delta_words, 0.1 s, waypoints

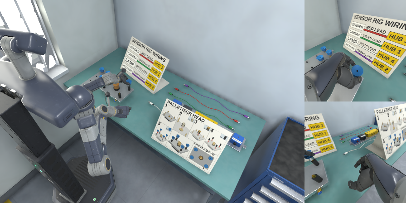R -147 1063 848, -2 76 65, 100 3 0, 32, tips 15 14 124, 16 79 125, 6 43 74, -10 40 66, -21 39 60. L -136 1033 1077, 59 80 14, 24 -1 -97, 19, tips 17 -24 124, 16 -70 125, 6 -45 63, -10 -43 56, -22 -42 51. Base. Camera 1176, 3 76 65, 100 -4 0

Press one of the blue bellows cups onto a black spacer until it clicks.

R away 1 cw 1 close 1t501499500i500500500m500500499r500500499l500500500 L left 1 down 11 near 1 tipaway 0 close 15t503462484i506538483m500501501r500500500l501501501 B500501500
